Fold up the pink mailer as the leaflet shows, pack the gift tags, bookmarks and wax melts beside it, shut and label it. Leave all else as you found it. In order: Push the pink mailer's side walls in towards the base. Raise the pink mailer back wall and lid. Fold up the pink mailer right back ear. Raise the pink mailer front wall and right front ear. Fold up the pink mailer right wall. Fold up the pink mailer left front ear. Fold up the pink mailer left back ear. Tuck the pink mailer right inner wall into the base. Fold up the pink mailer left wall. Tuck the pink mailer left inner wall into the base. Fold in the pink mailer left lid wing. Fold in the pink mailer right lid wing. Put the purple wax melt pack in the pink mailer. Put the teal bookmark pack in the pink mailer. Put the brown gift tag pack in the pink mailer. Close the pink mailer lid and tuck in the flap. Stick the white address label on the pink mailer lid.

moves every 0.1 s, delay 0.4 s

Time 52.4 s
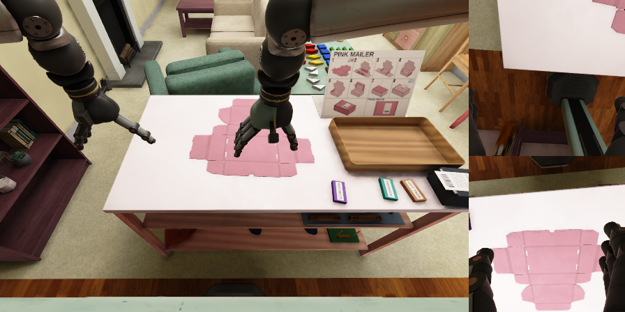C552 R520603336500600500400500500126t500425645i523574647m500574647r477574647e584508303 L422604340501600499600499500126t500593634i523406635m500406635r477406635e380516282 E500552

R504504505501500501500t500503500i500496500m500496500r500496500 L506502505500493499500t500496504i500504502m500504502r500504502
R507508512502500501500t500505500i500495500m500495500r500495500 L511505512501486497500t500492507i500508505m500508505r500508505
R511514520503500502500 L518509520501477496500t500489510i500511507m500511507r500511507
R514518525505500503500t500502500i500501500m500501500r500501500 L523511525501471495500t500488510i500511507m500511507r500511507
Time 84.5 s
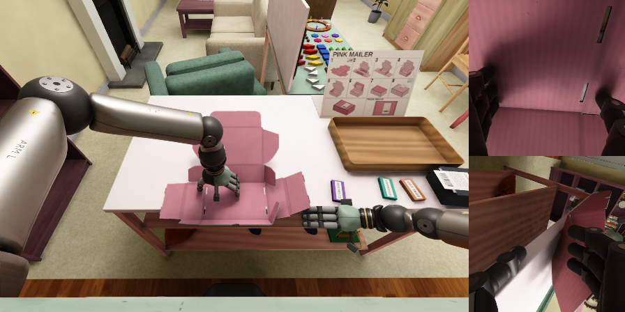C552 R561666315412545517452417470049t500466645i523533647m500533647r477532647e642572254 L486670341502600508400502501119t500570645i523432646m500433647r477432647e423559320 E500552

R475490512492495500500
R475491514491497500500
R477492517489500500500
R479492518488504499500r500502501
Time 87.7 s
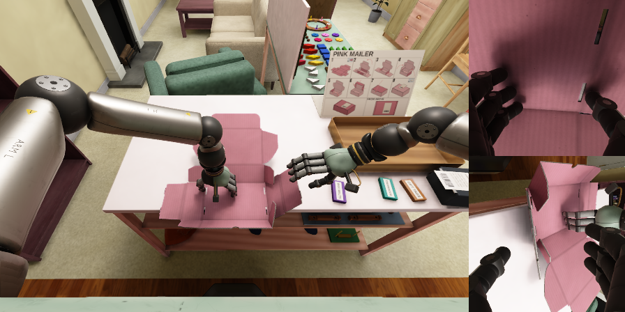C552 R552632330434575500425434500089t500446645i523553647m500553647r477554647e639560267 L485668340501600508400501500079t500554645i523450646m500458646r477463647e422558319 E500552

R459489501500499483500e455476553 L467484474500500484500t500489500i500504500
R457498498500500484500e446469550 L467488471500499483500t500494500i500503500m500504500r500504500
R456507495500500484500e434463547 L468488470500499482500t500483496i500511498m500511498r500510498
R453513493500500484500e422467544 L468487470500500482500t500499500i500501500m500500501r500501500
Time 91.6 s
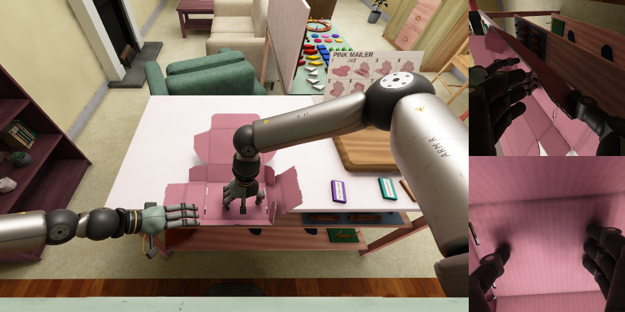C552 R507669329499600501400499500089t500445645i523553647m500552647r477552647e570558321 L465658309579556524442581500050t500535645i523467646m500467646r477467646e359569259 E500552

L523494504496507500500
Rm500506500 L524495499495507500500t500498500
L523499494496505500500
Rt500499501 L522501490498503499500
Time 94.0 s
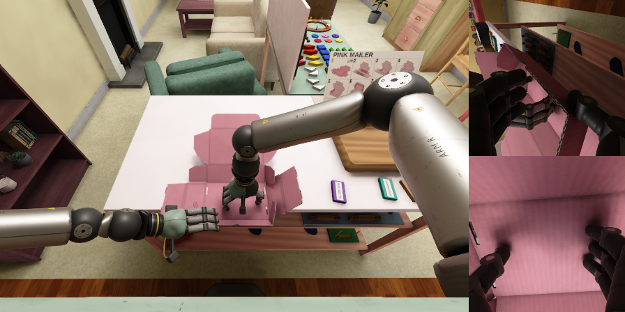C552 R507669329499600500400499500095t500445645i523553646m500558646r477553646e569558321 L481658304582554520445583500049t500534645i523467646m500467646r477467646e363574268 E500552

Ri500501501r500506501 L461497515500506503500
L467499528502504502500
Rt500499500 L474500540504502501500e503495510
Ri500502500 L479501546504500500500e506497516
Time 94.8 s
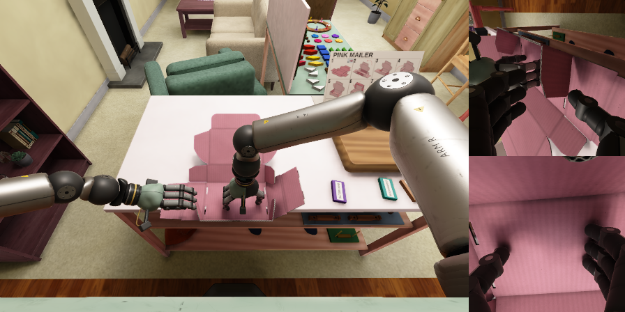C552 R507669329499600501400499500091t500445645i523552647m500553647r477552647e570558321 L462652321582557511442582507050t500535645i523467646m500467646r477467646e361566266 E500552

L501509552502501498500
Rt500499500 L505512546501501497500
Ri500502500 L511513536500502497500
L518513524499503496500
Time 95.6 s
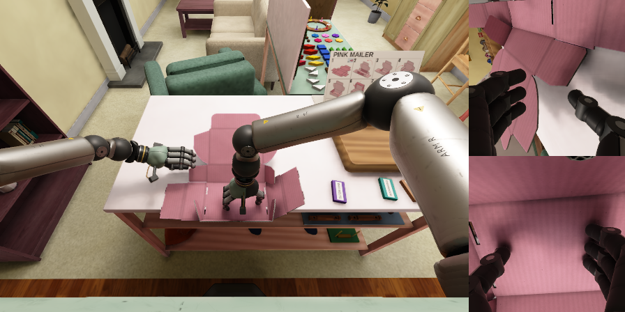C552 R507669329499600501400499500090t500445645i523553647m500553647r477553647e570558321 L457658361585551513447584514050t500535645i523467646m500467646r477467646e378574291 E500552

L525497490504510501500
Rr500507499 L518493485507510504500
L510489482510510505500e496477505
Ri500502500 L505487481512510505500e492475501
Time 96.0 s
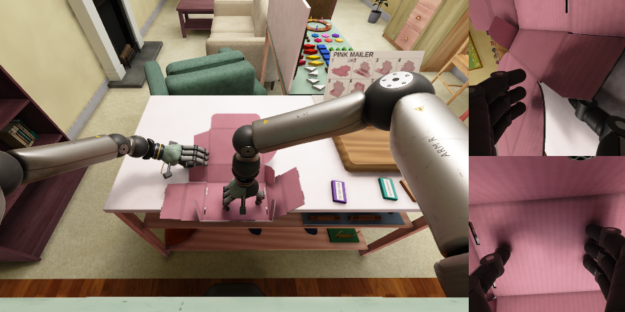C552 R507669329499600501400499500090t500446645i523553647m500553647r477553647e570558321 L470662366589545504455588518050t500535645i523467646m500467646r477467646e388580298 E500552

L502488480513510504500
Rr500497501 L500491481514510502500
Rr500495501 L499494483514509500500
Ri500503501m500500501r500494501 L498495486512508500500t500499500
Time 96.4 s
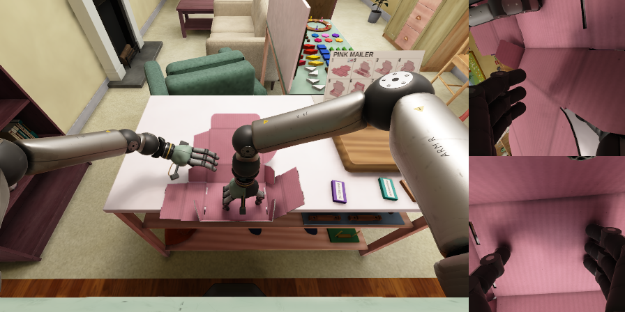C552 R507669329499600501400499500090t500446645i523553647m500553646r477553646e569558321 L478660360588548496455584530050t500535645i523467646m500467646r477467646e390575301 E500552

Rr500494500 L495497493
Rr500493500 L491500504497498500500
Ri500504500m500501501r500494500 L487504510492494501500t500498500
Rr500496501 L484507510493494502500
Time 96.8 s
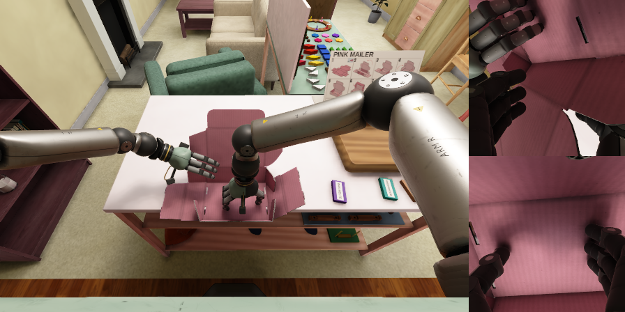C552 R507669329499600500400499500090t500445645i523552646m500553646r477558646e569558321 L478655351585553494459572556051t500536645i523467646m500467646r477467646e385568299 E500552

L482510506499495502500
Rt500500501 L480512501506497503500
L482510495509499503500
Rt500501501 L487503490510501503500
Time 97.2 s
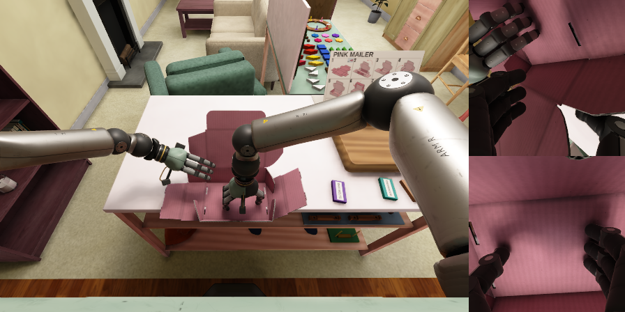C552 R507669329499600500400499500090t500445645i523552647m500553646r477553646e569558321 L475655351585553495459571557050t500535645i523467646m500467646r477467646e384567298 E500552

Ri500498500m500502501 L495495485508504502500
L501489481507506501500t500501500
Rm500503501r500499501 L507487480506507500500
Rt500502500 L512487480506508500500
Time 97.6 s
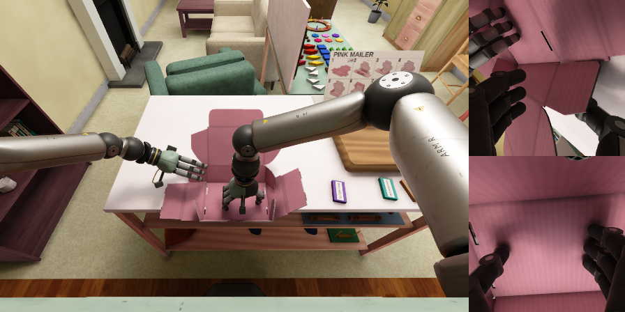C552 R507669329499600500400499500090t500444645i523555647m500552647r477552646e570558321 L466660353583556502453567557049t500534645i523467646m500467646r477467646e380568295 E500552

Ri500499500 L518489484507508500500t500498499
L523492488508507500500
L526496495510507500500
L526500501510507500500t500497499
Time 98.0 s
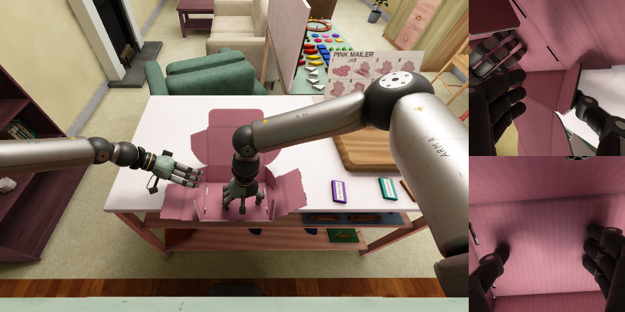C552 R507669329499600500400499500090t500445645i523554647m500552647r477552647e569558321 L465656345582557502457560568051t500536645i523467646m500467646r477467646e376564290 E500552

Rm500503500 L524503504509507500500t500497500
Rr500499500 L518504506507505500500
L511503504504503500500
hold
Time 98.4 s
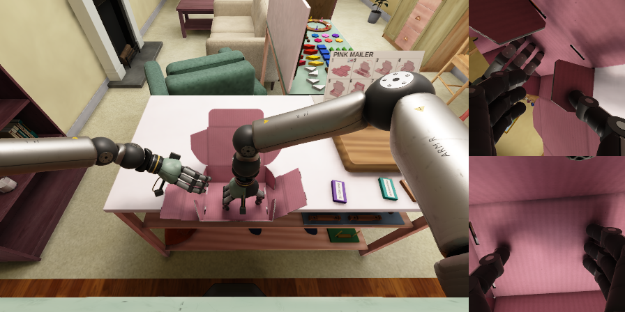C552 R507669329499600500400499500090t500445645i523554647m500553647r477553647e570558321 L474653340582557500465550579051t500536645i523467646m500467646r477467646e376563292 E500552

Rr500499501 L501500501
L501500501500500500500t500501500
Rt500502501 L501500500
Ri500499500 L500500500t500503501i500499500m500499500r500499500
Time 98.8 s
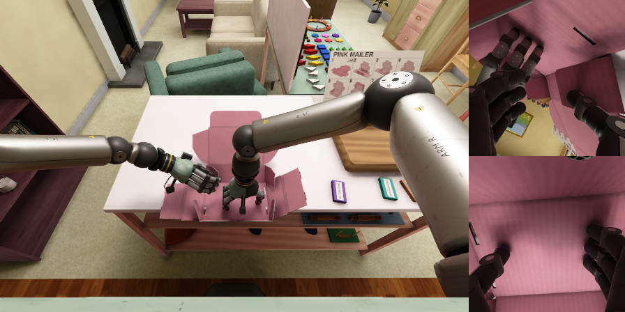C552 R507669329499600500400499500090t500445645i523553646m500553646r477553646e569558321 L481654342582557500471541586048t500533644i523467646m500467646r477467646e381564296 E500552

L495500498501502501500t500507501i500495500m500495500r500496500
Rm500503501 L488500497503505502500t500512500i500492500m500492500r500492500
L481500494504507502500t500516500i500489500m500489500r500489500
L475500493505509503500t500519499i500488500m500488500r500488500e491496491
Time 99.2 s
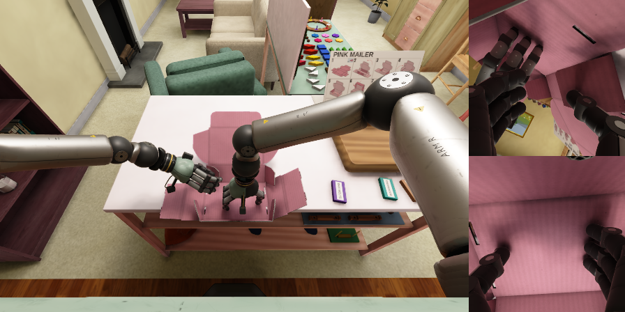C552 R507669329499600500400499500090t500445645i523553646m500553646r477553646e570558321 L481654342582557500472541587048t500533644i523467646m500467646r477467646e381564296 E500552

L473500492506511503500t500521498i500488500m500488500r500488500e492496493
Rt500502500 L474501493506512503500t500515499i500488500m500488500r500488500e495495495
L479504496507513503500t500509500i500488500m500488500r500488500e499499499
L486507500507515502500t500507501i500488500m500488500r500488500
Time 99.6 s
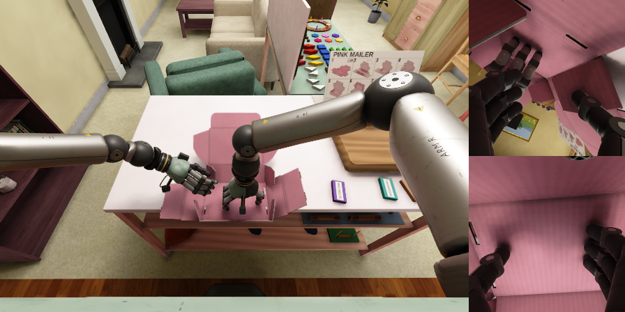C552 R507669329499600501400499500090t500445645i523553646m500553647r477553647e569558321 L476654341581559497476537590063t500542645i523461646m500461646r477461646e379562295 E500552

L490511503507515501500t500508501i500488500m500488500r500488500
L491511505508515500500t500509501i500488500m500488500r500488500
Rm500503500 L492511503508515500500t500511500i500488500m500488500r500490500e513503512
L491511503508515501500t500510499i500488499m500489499r500490499e513505512
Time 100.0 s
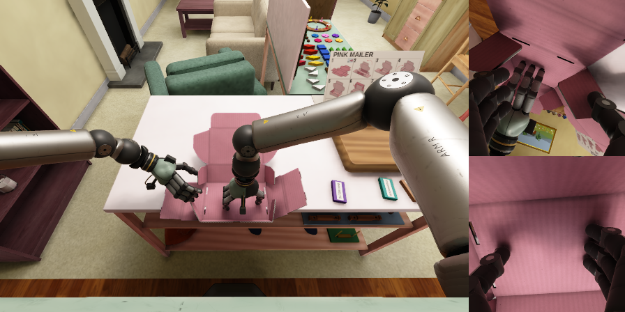C552 R507669329499600500400499500090t500445645i523553646m500553647r477553647e570558321 L465655338577563489491527596096t500560644i523447647m500447647r477447647e376561292 E500552

L491511503508515501500t500512497i500489497m500489497r500489497e514504513
L493510503507514500500t500512495i500489495m500489495r500488495e515502512
Rt500502501 L497510501504511501500t500514492i500489493m500488493r500487493e515503511
L500509500501507501500t500514491i500488492m500488492r500487492
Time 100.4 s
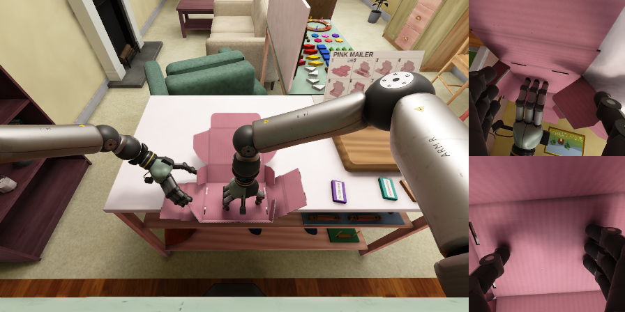C552 R507669329499600500400499500090t500445645i523553646m500553647r477553647e570558321 L461660339574565481510517598116t500568645i523434647m500434647r477434647e382561297 E500552

L503508499499504501500t500513490i500488491m500488491r500487491
L504507499497502502500t500513489i500487491m500487491r500487491
L504506499t500513489i500486491m500486491r500487491
L504504499499501501500t500510491m500489493r500490493
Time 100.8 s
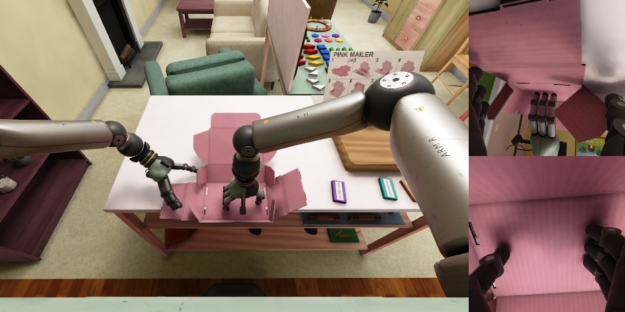C552 R507669329499600501400499500090t500445645i523553646m500553647r477553647e570558321 L457665340568568472533506594126t500582641i523419642m500419643r477419643e387562302 E500552

L502502500499501500500t500507494
hold
hold
Lr500497498
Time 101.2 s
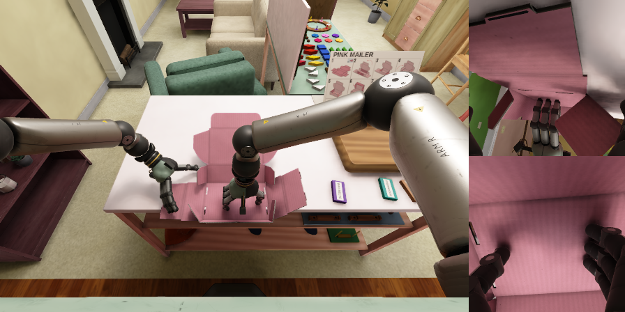C552 R507669329499600501400499500090t500445645i523553646m500553647r477553647e569558321 L458668339566568467537509593126t500596631i523404633m500404633r477404633e392564305 E500552

L502500500
L506500500
L512501501500501500500
L519500501500502500500
L522499500501502500500
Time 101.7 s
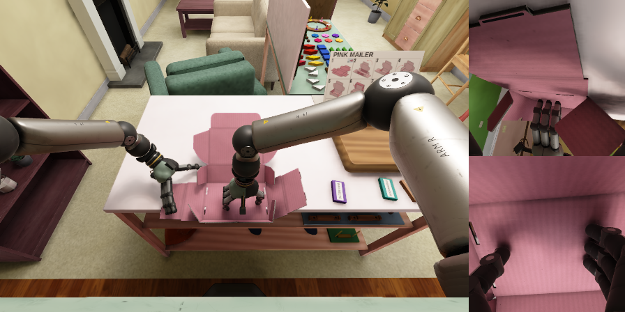C552 R507669329499600501400499500090t500445645i523553646m500553647r477553647e569558321 L459669339565568466538510592126t500602625i523398629m500398629r477399630e393565306 E500552

L516496494505502498500
R502510498 L507493487509501497500
L502492483509499496500
Rm500503500 L503494481506498495500
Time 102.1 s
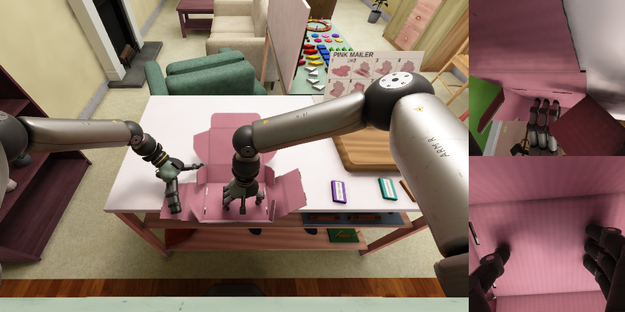C552 R507669329499600501400499500090t500445645i523553646m500553647r477553647e569558321 L463669340565568465539510592126t500602625i523398629m500398629r477398629e395566307 E500552

L505497483503496496500
Ri500501500 L507499486501493496500
L509501490500491496500
L509502493499490497500
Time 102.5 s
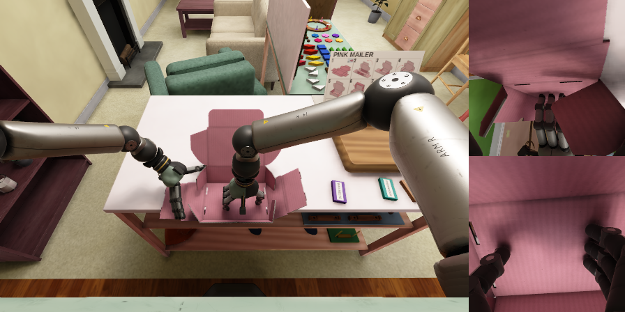C552 R507669329499600501400499500090t500445645i523553646m500553647r477553647e569558321 L468667334568568472539498592126t500603625i523398629m500398629r477398629e389564303 E500552

L510501496499490497500t500499501
L510501498499490498500
L509501499498490498500
L509501500498491498500
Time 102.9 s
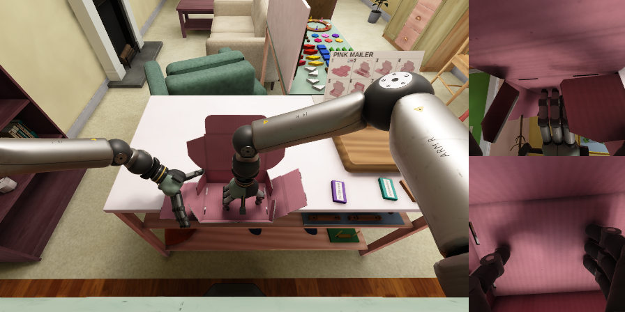C552 R507669329499600501400499500090t500445645i523553646m500553647r477553647e569558321 L470666329574565480530495595126t500603624i523398629m500398629r477398629e381567296 E500552

L508500500499493498500
L506500500500495499500t500498501
Ri500501500
Ri500501501 L504500500500499500500
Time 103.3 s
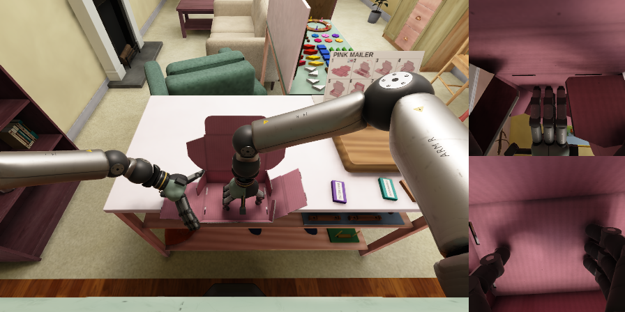C552 R507669329499600501400499500090t500445645i523553646m500553647r477553647e569558321 L474666329578562491515496599126t500603624i523398629m500398629r477398629e378571292 E500552

hold
hold
L504498500499498500500i500502501m500502501
L503497500t500501500i500506504m500506504
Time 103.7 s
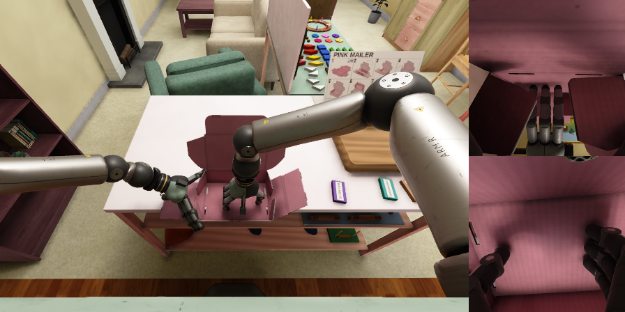C552 R507669329499600501400499500090t500445645i523553646m500553646r477553647e570558321 L476667329580560496508496600126t500602625i523398629m500398629r477397628e377572290 E500552

L503496500498498499500i500509506m500509506
Ri500502500m500498500 L503494500497497498500i500511507m500511507
L502494500497497498500i500512508m500512508
L501495500497498498500i500511507m500511507
Rm500498500 L501496500498498498500i500510506m500510506
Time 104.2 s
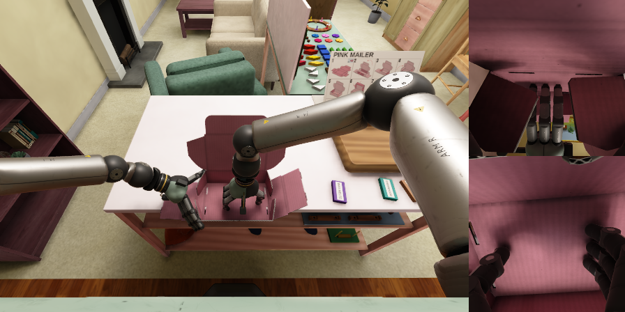C552 R507669329499600500400499500093t500445645i523552647m500556647r477553647e570558321 L476666329580559496507497600126t500602625i523400630m500400630r477397628e377573289 E500552

L502497501499499498500i500510506m500501500
Rm500498500 L502498502500500498500i500511506
Rm500498500 L503498502i500511505
Ri500503500 L502498501500500499500t500495504i500499500m500504503r500502502
